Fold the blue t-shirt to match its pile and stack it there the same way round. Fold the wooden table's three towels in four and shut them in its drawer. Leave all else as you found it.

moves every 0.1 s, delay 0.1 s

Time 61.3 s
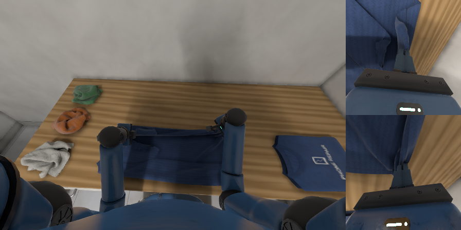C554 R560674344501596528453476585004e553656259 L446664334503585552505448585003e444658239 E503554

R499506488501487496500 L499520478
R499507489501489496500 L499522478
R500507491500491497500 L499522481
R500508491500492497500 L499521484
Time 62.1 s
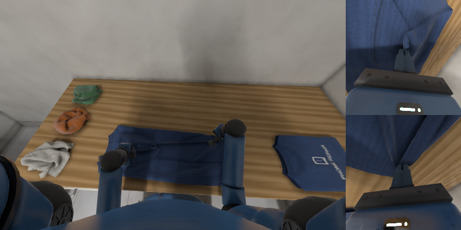C554 R560680336501596530431479570004e552658247 L445680320503585552505448585004e445651213 E503554

hold
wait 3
L501500500
R501501501
hold
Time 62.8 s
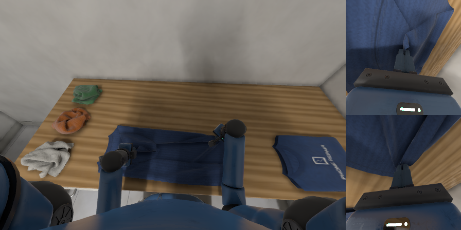C554 R560680336501596530431479570004e552658247 L445681320503585552505448585004e445651212 E503554

R500500500
hold
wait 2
R501504496497499500500 L500502500495500500500
R503507492495500500524 L500505500489500501525
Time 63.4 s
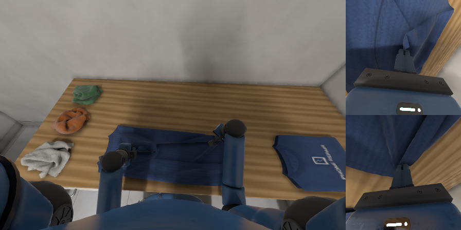C554 R560681336501596529431480570004e552658247 L445681320503586551505449586004e445651212 E503554

R503506493494500500500 L500503498486500501500
R502503495494500500500 L499500496485500501500
L499498497490500501500
R501500499
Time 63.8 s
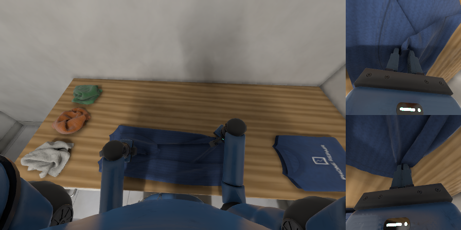C554 R561683334501598521431485571010e553658248 L445682319502594533506467594029e444655223 E503554

hold
L500500499
R500500500500500500495 L500500499500500500494
hold
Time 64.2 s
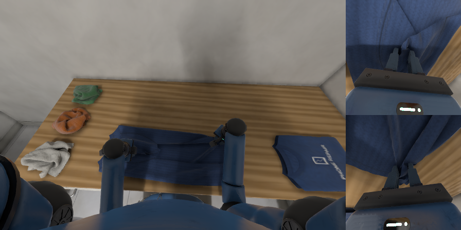C554 R561682334501598521431485571028e553658249 L445681319501595532506468594029e444655226 E503554

hold
hold
R500499500500500500497
hold
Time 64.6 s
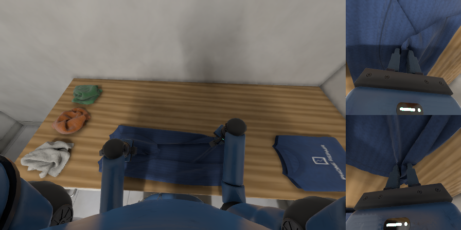C554 R561683334501598521431485571020e553658249 L445681318501595532506468594023e444655225 E503554

R501500500
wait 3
R500500500500500500503
hold
hold
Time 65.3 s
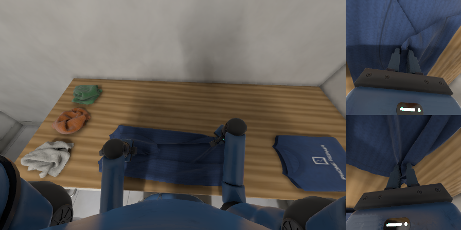C554 R561683334501598521431485571020e553658249 L445681318501595532506468594023e444655225 E503554

hold
hold
R500500500500500500497
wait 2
R500500500500500500509
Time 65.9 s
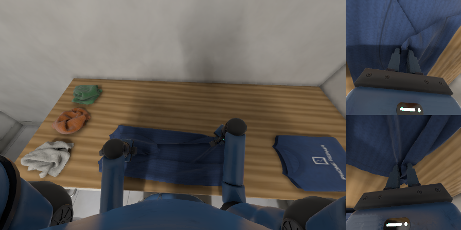C554 R561683334501598521431485571023e553658249 L445681318501595532506468594023e444655225 E503554

hold
hold
hold
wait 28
R501500499499500500509 L500500499499499500507
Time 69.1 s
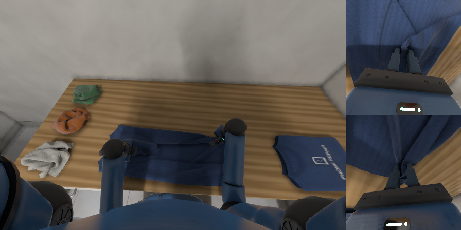C554 R561683334501598521431485571022e553658249 L445681318501595532506468594023e444655225 E503554

R503500493498500500500 L500500492495499500500
R506500487497500500513 L499500484491500500509
R511500479497500500500 L498500475490500500500
R515499473497500500517 L497500469491500501500
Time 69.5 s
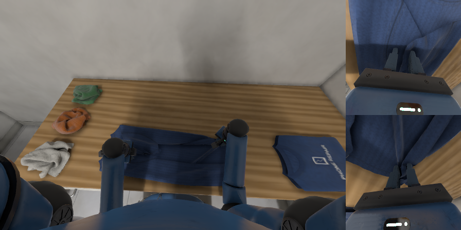C554 R563683330500598518431487572025e553658248 L445682314501597524505476597032e444656226 E503554

R518499473 L498500473494500501500
R519498478499500500500 L499499481496500500500
R521496484 L499497489
R523494489501500499504 L499495496
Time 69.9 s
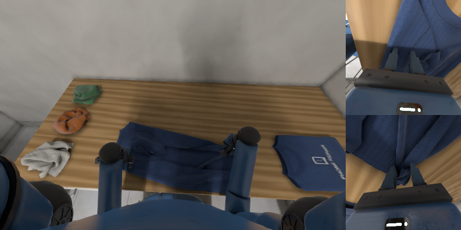C554 R571682319500599516431488572039e552658241 L444681304500599515506485599032e444654221 E503554

R525491492503500499500 L500493498
R525489494503500499500 L500491499
R516492497502500499500 L500494499
R505497499
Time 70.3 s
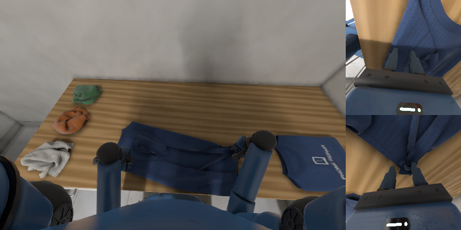C554 R581678316501598520431486571043e551658240 L443678302500599515506485599032e445654221 E503554

R500500500500500500500
R499500500
hold
R500499500 L500498500
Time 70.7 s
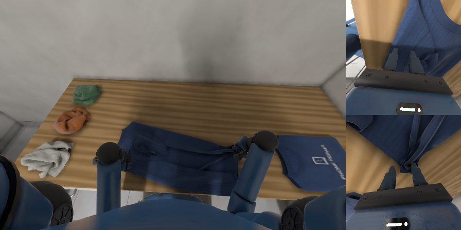C554 R582678316501598520431486571043e551658240 L443678302500599515506485599032e445654221 E503554

R500495500e500495500 L500494500e500495500
R500488500e500488500 L500488500e500488499
R500481500e500482500 L500482500e500482500
R500476500e501480502 L500476500e500480502
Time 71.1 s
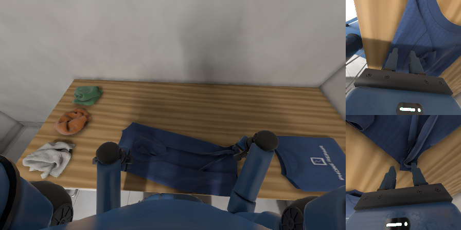C554 R582677316501598520431486571043e551659240 L443678302500599515506485599032e445655221 E503554

R500474500e501479502 L500474500e500480502
R500476500e501479501 L500477500e500480501
R500479500e500479500 L500479500e500479500
R500480500e500479500 L500479500e500479500
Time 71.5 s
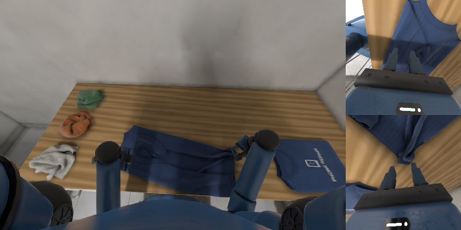C554 R582676316501598520431486571043e552659241 L443676302500599515506485599032e445656222 E503554

R500480500e500479499 L500480500e500479499
R500479500e500479500 L500479500e500479499
R500479500e500479499 L500479499e500479499
R500480500e500479499 L500480500e500479499
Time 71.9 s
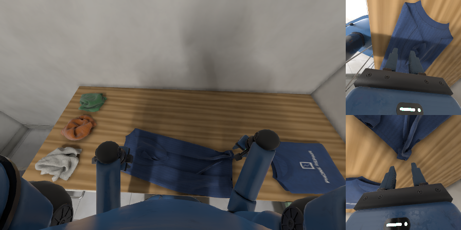C554 R582676316501598520431486571043e552659241 L443676302500599515506485599032e445656222 E503554

R500483500e499479497 L500483500e500479497
R500489500e498483496 L500489500e500481496
hold
hold
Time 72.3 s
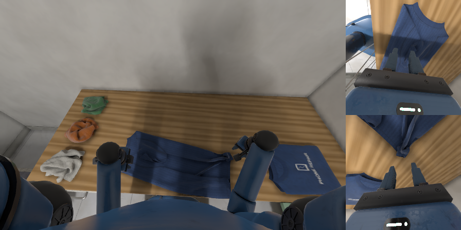C554 R582678316501598520431486571043e551659241 L443678302500599515506485599032e445655221 E503554

R500499500
hold
hold
R499501500500497499500
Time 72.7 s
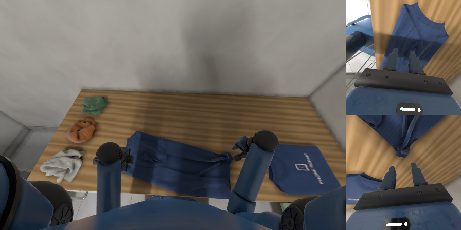C554 R582678316501598520431486571043e551658240 L443678302500599515506485599032e445654221 E503554

R499503501499493499500
R499504502498489498500
R499505502498487497500
R499507502498485497500
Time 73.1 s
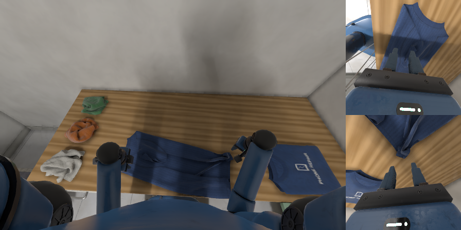C554 R581679316501598518423489562043e552658241 L443678302500599515506485599032e445654221 E503554

R499508503498483498500
R498507503498483498500
R498507503498483497500
R499507503498483497500
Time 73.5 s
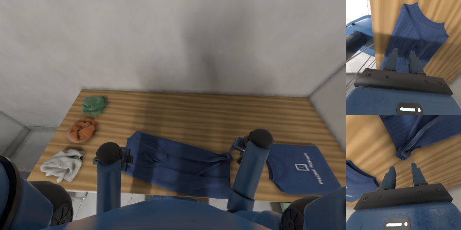C554 R581683318500599515409494541043e552658242 L443678302500599515506485599032e445654221 E503554

R499507502498483498500
R498507502497483498500
R498508503497483498500
R499507503498483498500
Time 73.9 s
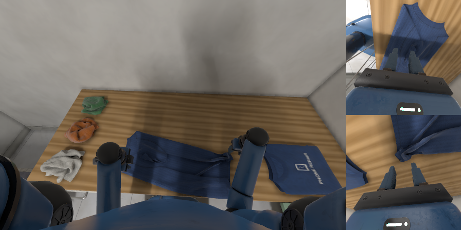C554 R580686319500599511401499516043e552658243 L443678302500599515506485599032e445654221 E503554

R499507503498483499500
R498507503498483499500
R498508503498483499500
R499507502498483499500
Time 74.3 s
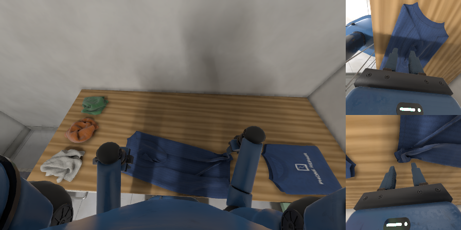C554 R579690320500600508401501486043e553658245 L443678302500599515506485599032e445654221 E503554

R499507503498483499500
R498507503498483499500
R498507503498483499500
R499507503498483499500
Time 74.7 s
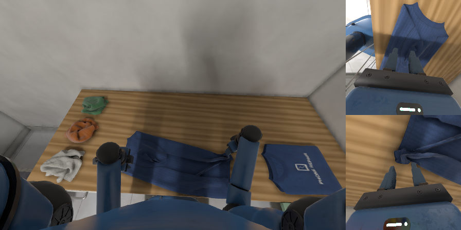C554 R579693321499600505407501464043e554658246 L443678302500599515506485599032e445654221 E503554

R499507502498484499500
R498507502498484500500
R499507502498485500500
R499505502499489500500
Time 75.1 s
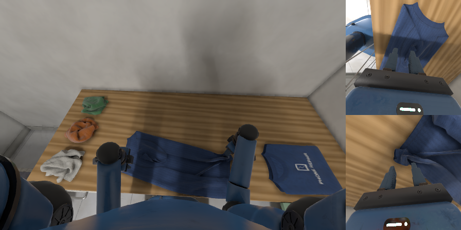C554 R578696322499600501419500442043e554658248 L443678302500599515506485599032e445654221 E503554

R499503502499492500500
hold
R500500500500499500500
hold
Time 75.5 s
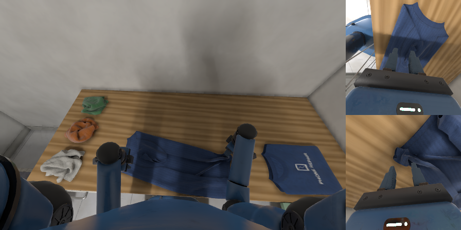C554 R578698323499600500425500434043e554658249 L443678302500599515506485599032e445654221 E503554

hold
R500503500
R500507500
R499511501
R499514501
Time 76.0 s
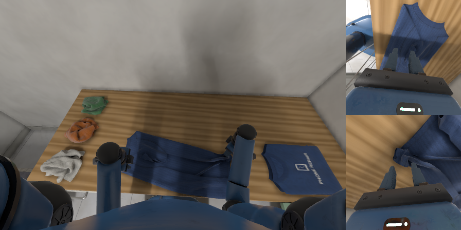C554 R578699323499600500425500434043e554658249 L443678302500599515506485599032e445654221 E503554

R499515501
R499515501
R499516501
R499515501
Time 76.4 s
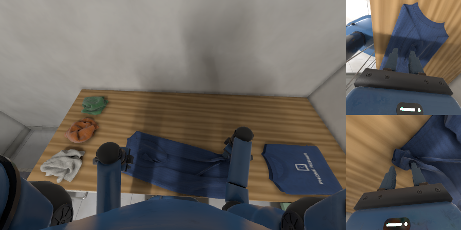C554 R577706324499600500425499434043e554658248 L443678302500599515506485599032e445654221 E503554

R499511501
R500508501500500500497
R500504500500500500508
hold
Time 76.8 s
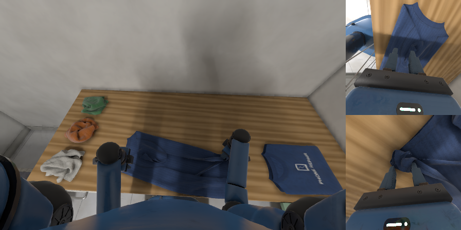C554 R577711324499600500425499434043e554658248 L443678302500599515506485599032e445654221 E503554

hold
R500500500500500500490
hold
hold
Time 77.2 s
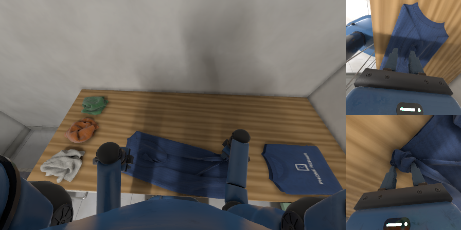C554 R577711324499600500425499434041e554658248 L443678302500599515506485599032e445654221 E503554

hold
hold
R500499500500500500493
hold
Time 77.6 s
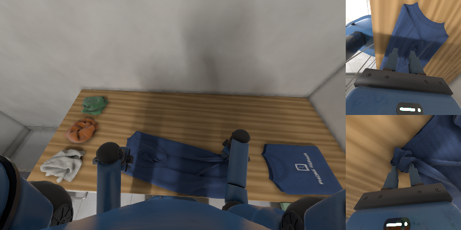C554 R577711324499600500425499434031e554658248 L443678302500599515506485599032e445654221 E503554

hold
hold
R500500500500500500492
hold
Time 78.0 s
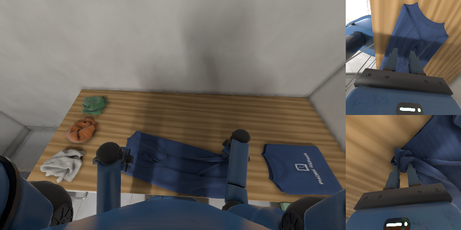C554 R577711324499600500425499434018e554658248 L443678302500599515506485599032e445654221 E503554

hold
hold
R500500500500500500493
hold
hold
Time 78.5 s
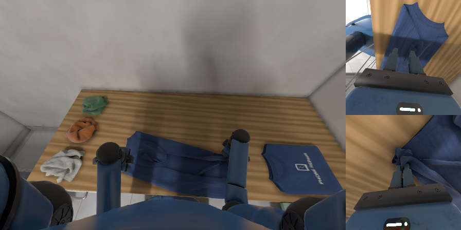C554 R577711324499600500425499434008e554658248 L443678302500599515506485599032e445654221 E503554

hold
R500500500500500500495
hold
hold
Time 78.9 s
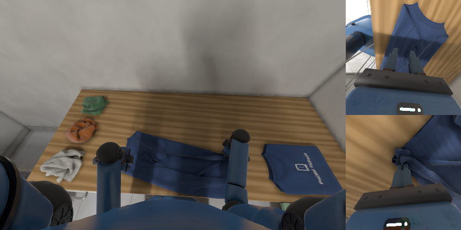C554 R577711324499600500425499434004e554658248 L443678302500599515506485599032e445654221 E503554

hold
hold
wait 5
R501497500500503500500
R501494500500507500500
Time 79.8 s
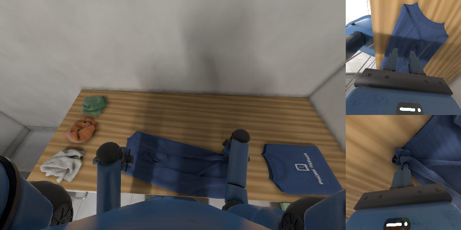C554 R577711324499600500425499434004e554658248 L443678302500599515506485599032e445654221 E503554

R501492500500511500500
R502490501500514500500
R502489501500516500500
R502489501500517500500
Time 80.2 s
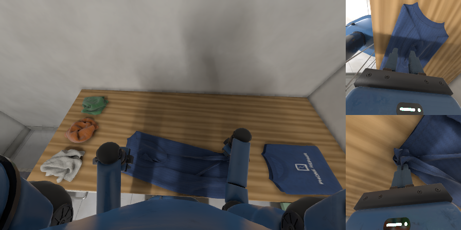C554 R578708324499600500416499447004e554658248 L443678302500599515506485599032e445654221 E503554

R503489502500518500500
R503489503500518500500
R503491502500518500500
R503492502499518500500
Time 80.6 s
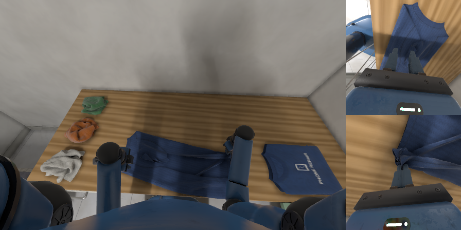C554 R579703325499600500404500471004e555658250 L443678302500599515506485599032e445654221 E503554

R503493503500518500500
R503494504500517500500
R503494504501517500500
R504493505501518500500
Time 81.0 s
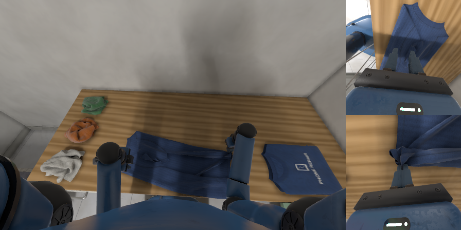C554 R580700326499600500400499498004e555657252 L443678302500599515506485599032e445654221 E503554

R504494506501518500500
R504495506501518500500
R504495506501518500500
R504494507502518500500
